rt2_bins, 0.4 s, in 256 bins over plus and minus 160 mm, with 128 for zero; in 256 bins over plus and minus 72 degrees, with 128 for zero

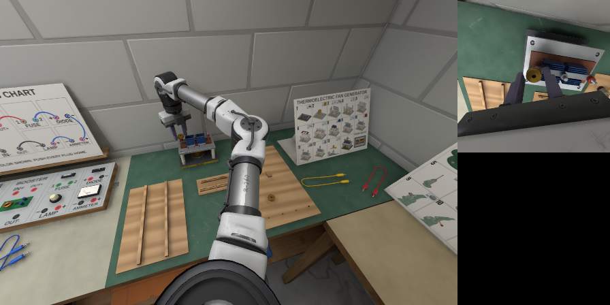R 860 108 140, 0 -1 -100, 50 -87 0, 35. Base. Camera 251 -13 589, 72 -11 -69, -15 -99 0

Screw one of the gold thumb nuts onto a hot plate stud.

0 128 128 128 128 128 128 207 128 128 128
